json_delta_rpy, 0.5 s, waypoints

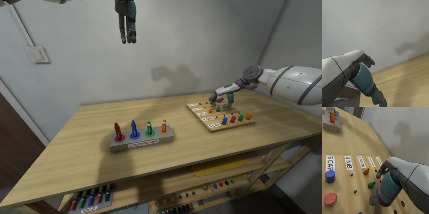R 658 -648 892, -1 0 -100, 81 58 -1, 21, tips 24 29 133, 25 87 135, 9 54 93. L 819 -144 1276, 0 0 -100, -100 0 0, 119, tips 22 14 152, 30 -130 154, 6 -130 154. Base. Camera 257 -37 1262, 78 -36 -52, -41 -91 0

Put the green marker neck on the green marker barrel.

{"right": {"position": {"x": -2.9, "y": 5.2, "z": -30.7}, "grip": 0.09, "thumb": {"thumb_x": 0.1, "thumb_y": 6.0, "thumb_z": 0.1}, "index": {"index_x": 1.5, "index_y": -11.2, "index_z": 0.0}, "middle": {"middle_x": 0.0, "middle_y": 0.0, "middle_z": 0.1}}, "left": {"position": {"x": 0.1, "y": -0.3, "z": -0.2}}, "base": {"forward": 0.1, "left": 0.0, "turn_left": 0.0}}
